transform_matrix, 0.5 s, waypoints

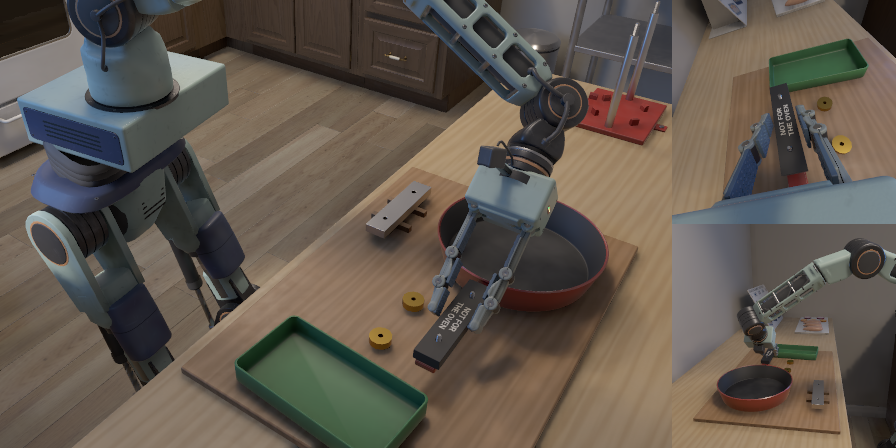R 643 -150 83, -11 -77 -62, -99 14 0, 41. Camera 763 -743 642, -35 72 -60, 90 45 1
matrix: -0.091 -0.990 -0.110 0.643 -0.617 0.143 -0.774 -0.150 0.782 -0.002 -0.624 0.083; gripper: 0.041

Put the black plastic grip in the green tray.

matrix: -0.091 -0.990 -0.110 0.643 -0.617 0.143 -0.774 -0.150 0.782 -0.002 -0.624 0.084; gripper: 0.024
